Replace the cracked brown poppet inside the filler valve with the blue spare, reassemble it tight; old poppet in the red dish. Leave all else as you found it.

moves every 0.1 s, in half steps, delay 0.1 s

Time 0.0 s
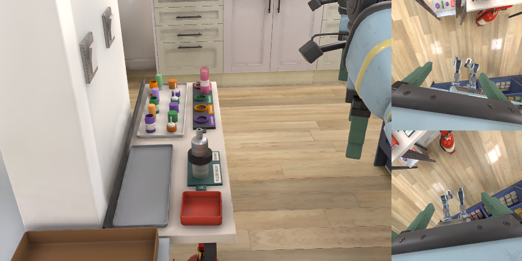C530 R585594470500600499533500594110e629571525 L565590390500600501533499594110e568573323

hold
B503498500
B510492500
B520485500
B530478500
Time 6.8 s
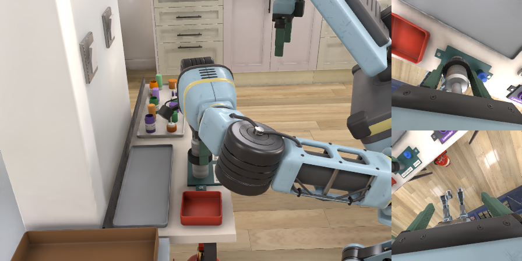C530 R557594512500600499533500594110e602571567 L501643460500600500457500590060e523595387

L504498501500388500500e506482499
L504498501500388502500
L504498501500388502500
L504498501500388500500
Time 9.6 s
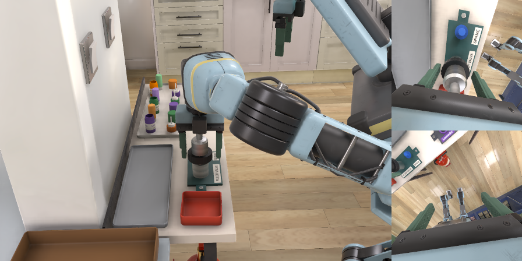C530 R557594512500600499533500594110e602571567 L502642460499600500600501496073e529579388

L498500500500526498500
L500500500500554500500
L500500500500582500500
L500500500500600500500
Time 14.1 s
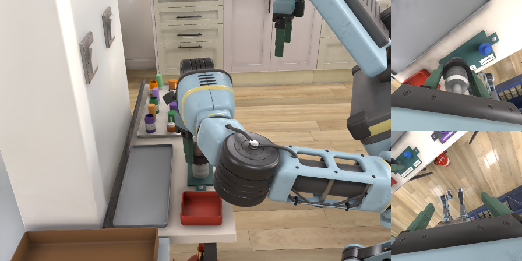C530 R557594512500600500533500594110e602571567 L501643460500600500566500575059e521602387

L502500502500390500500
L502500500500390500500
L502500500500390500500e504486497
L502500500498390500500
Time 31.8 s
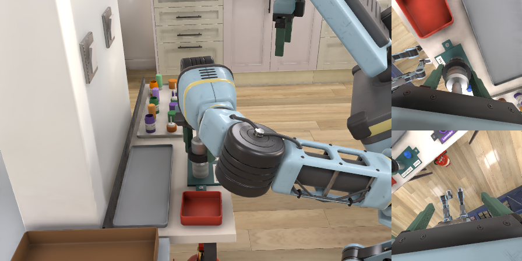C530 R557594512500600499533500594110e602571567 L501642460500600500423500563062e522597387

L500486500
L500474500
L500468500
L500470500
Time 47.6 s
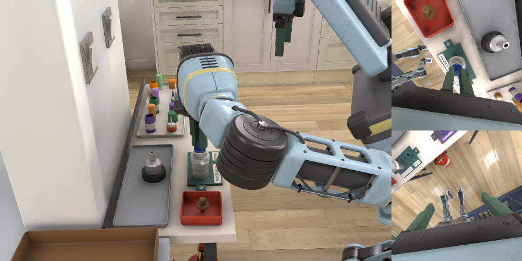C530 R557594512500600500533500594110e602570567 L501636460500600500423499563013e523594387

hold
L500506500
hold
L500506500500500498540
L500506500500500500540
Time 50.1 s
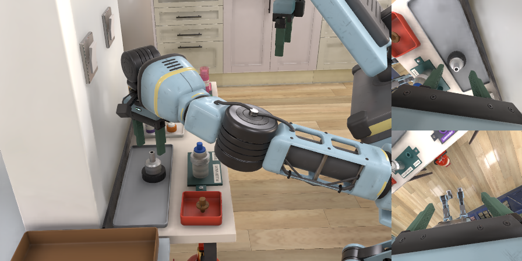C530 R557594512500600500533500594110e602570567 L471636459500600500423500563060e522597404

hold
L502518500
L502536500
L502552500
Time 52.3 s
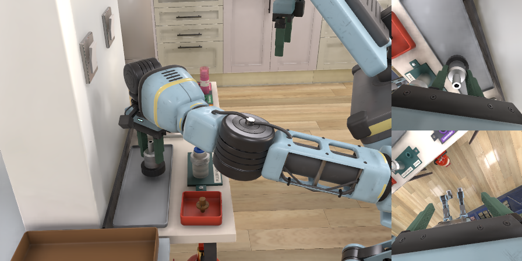C530 R557594512500600500533500594110e602570567 L471640459500600500423500563040e521601402

L525402502e518448507
L549422501e515452479
L577448500
L593472500
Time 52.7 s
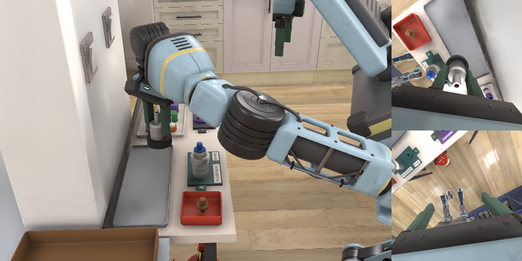C530 R557594512500600499533501594110e602570567 L481621460499600499423500563040e525589400

L600490500
L588504503
L563516501
L535518502
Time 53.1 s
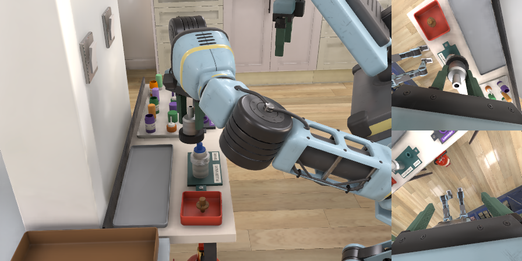C530 R557594512500600499533501594110e602570567 L499621460499600499423500563040e525588391

L514510501
hold
hold
L500518500
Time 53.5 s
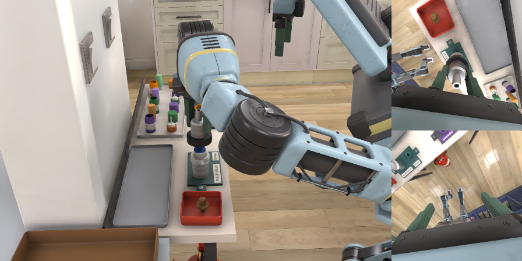C530 R557594512500600499533500594110e602570567 L501623460500600499423500563040e525589390

L500536500
L500542498
L500534498
L500528500
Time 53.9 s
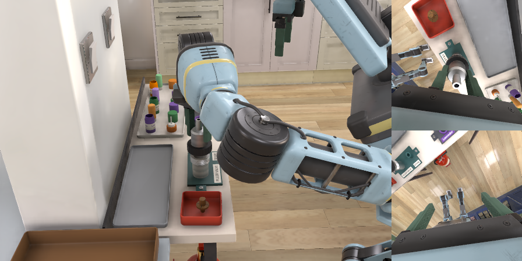C530 R557594512500600499533500594110e602570567 L501630460500600499423500563040e524592389

L500522502e499506496
L500520500e501502494
L500518500
L500510500
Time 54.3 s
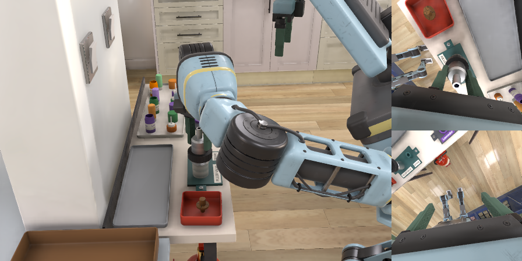C530 R557594512500600499533500594110e602571567 L501636460500600500423500563040e523594388

hold
hold
L502506500500500500535
hold
L500504500
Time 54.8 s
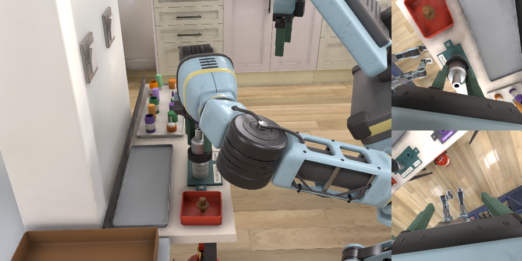C530 R557594512500600500533500594110e602571567 L501636460500600500423500563046e523594388

hold
hold
hold
L500502500
L500512500
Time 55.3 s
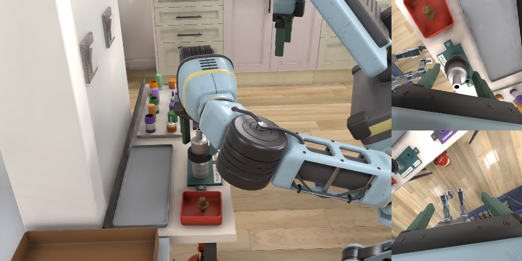C530 R557594512500600499533500594110e602571567 L501636460500600500423500563075e523594388

L500522500
L500526500
L500522500
L500514500
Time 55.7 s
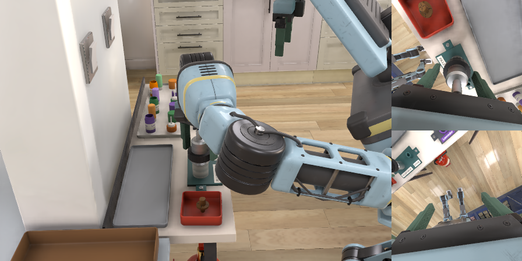C530 R557594512500600499533500594110e602571567 L501641460500600499423500563075e522596387

hold
hold
hold
L500500500502500500460
L500500500502500500460
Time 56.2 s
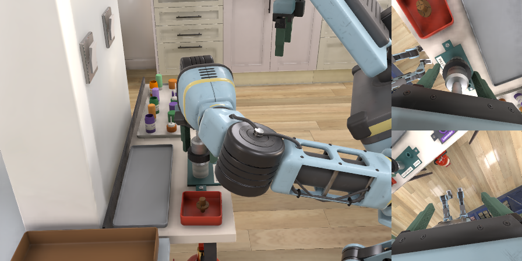C530 R557594512500600499533500594110e602571567 L501642460500600500423500563075e522597387

L502500500500502500460
L502500500500502500460
L502500500500500500490
L502500500498500500490
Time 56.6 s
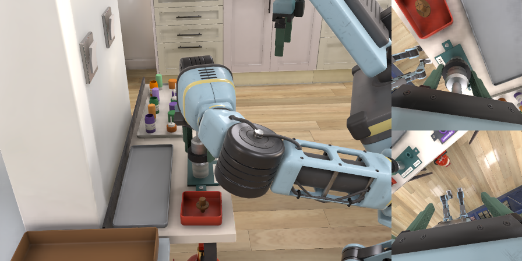C530 R557594512500600499533500594110e602571567 L501642460500600500423500564060e522597386

L502500500500514500490
L502500500500540500500
L502500500500568500500
L502500500500592500500
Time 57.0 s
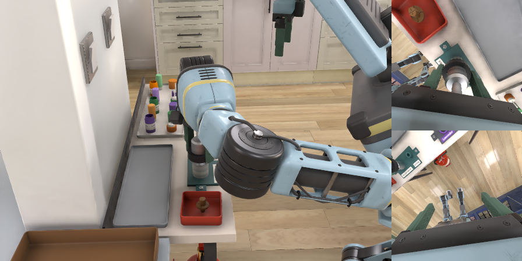C530 R557594512500600499533500594110e602571567 L501642460500600500436500577060e522598387

L502500500500604500500e498504502
L502500500500608500500
L502500500500610500500
L502500500500610500500
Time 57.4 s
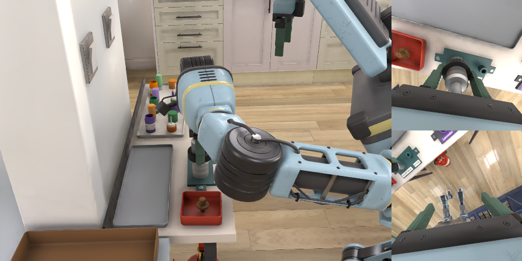C530 R557594512500600499533500594110e602571567 L501642460500600500516500599060e521600387

L502502500500610500500
L502502500500608500500e498504502
L502502500500598498500
L502502500500582498500
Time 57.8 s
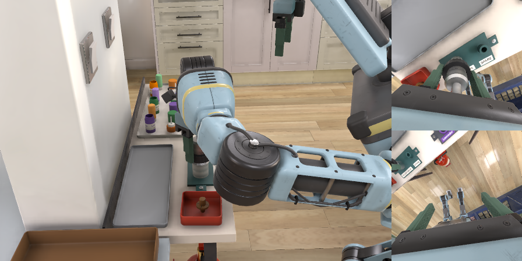C530 R557594512500600500533500594110e602570567 L501642460500600500575500566060e521602387

L502502500500556500500
L502502500500526500500
hold
hold
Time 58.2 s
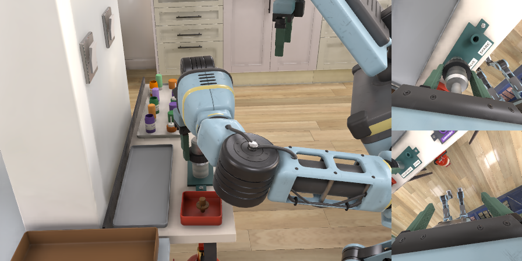C530 R557594512500600500533500594110e602570567 L501642460499600500593500537060e521603387

L502502500500500498513
hold
L502502500500500500500
hold
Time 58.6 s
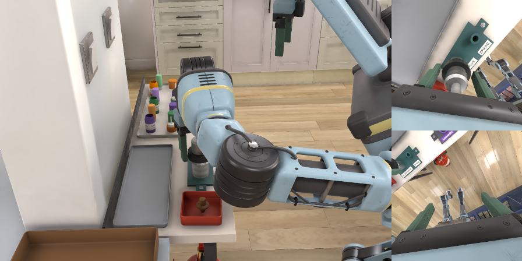C530 R557594512500600499533500594110e602570567 L501643460500600500593500537073e521603387

L498498500500496500500
L498498500500472500500
L500500500500444500500
L502500500500418500500
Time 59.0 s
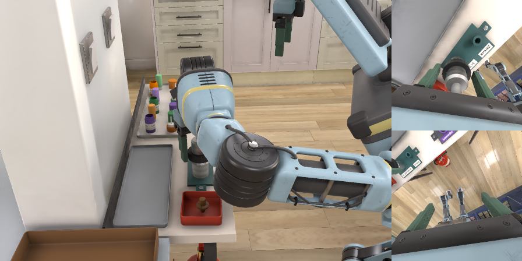C530 R557594512500600499533500594110e602570567 L501642460500600500587500549073e521603387

L500500500500398500500e502490500
L500500500500390500500
L500500500500388500500
L500498500500388500500e502486502
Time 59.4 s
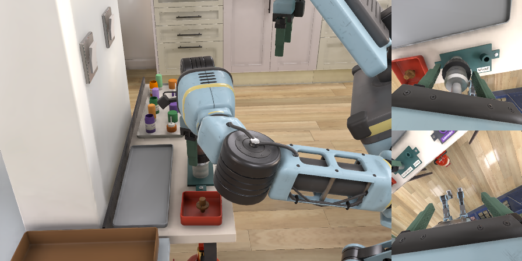C530 R557594512500600499533500594110e602571567 L501642460500600500521500598073e521601387

L500500500500388500500
L500500500500388500500
L500500498500388500500
L500500498498388500500e504482501
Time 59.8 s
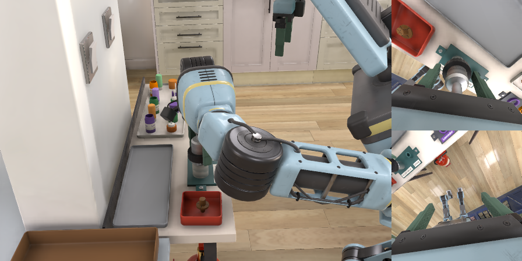C530 R557594512500600500533500594110e602570567 L501642460500600500451500587073e522599387

L500500500498390500500
L500498502500388502500
L500500500500388502500
L500500498500388500500
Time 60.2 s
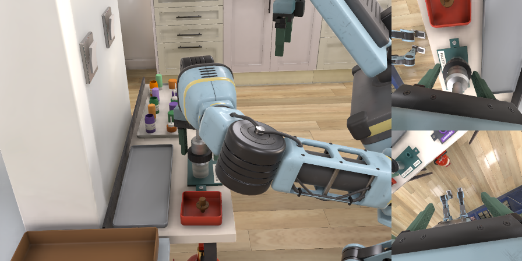C530 R557594512500600499533500594110e602571567 L501642460500600500401500513073e523596387

L500500500500388500500e504484501
L500500502500388502500
L500500500500388502500
L500500500500388500500
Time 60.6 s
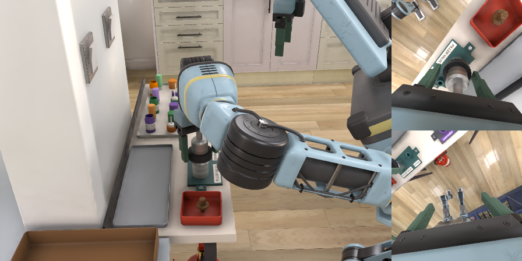C530 R557594512500600499533500594110e602571567 L501642460500600500417500444073e523593387

L500500500500388500500e506480501
L500498500500388500500
L500498500500390500500
L500500500500388500500
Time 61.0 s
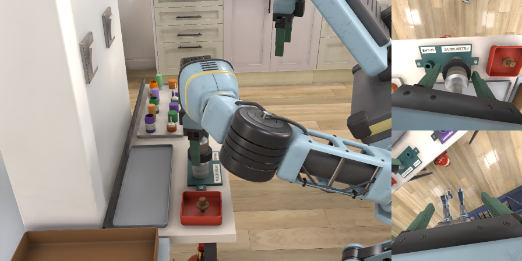C530 R557594512500600500533500594110e602570567 L501642460500600500495500400073e525590387

L500500500500388500500e508480501
L500500500498388500500
L500500500498388500500
L500500500500388502500
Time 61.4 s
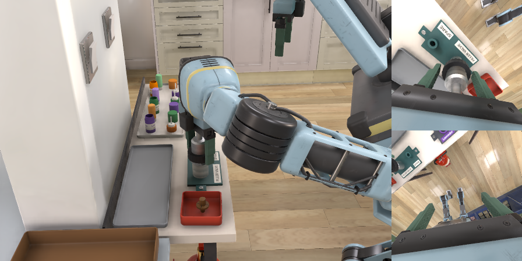C530 R557594512500600499533500594110e602571567 L501642460500600500563500422073e526586387

L500500500500392502500
L500500500500408500500e509480504
L500500500500428500500
L500500500500458500500
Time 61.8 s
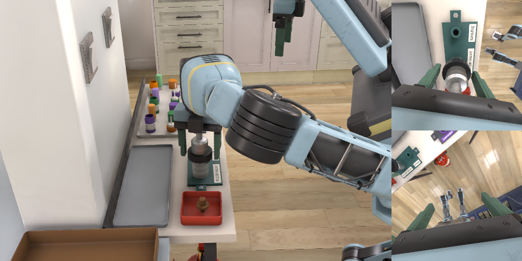C530 R557594512500600499533500594110e602571567 L501642460500600500599500484073e527583388

hold
hold
hold
L500500500500500500460
L500500498500500500460
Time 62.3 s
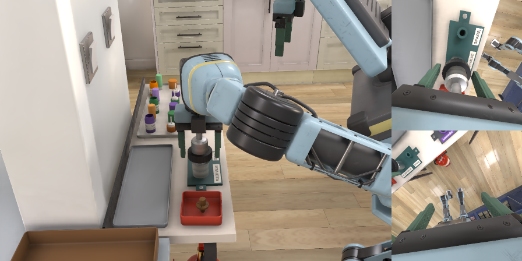C530 R557594512500600499533500594110e602571567 L501642460500600500600500496073e528582388

L500500498500500500460
L502500500500500500460
L502500500500500500490
L502500500500500500490
L502500500500516500490
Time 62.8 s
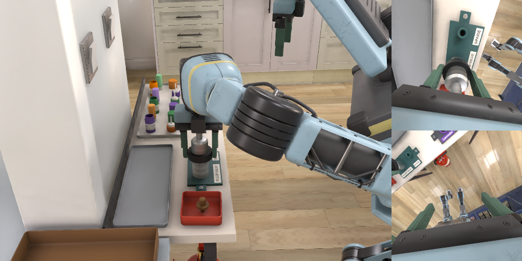C530 R557594512500600499533500594110e602571567 L501642460500600500600500496060e528582388

L502500500500542498500
L502500500500570498500
L502500500500592500500
L502500500500606498500
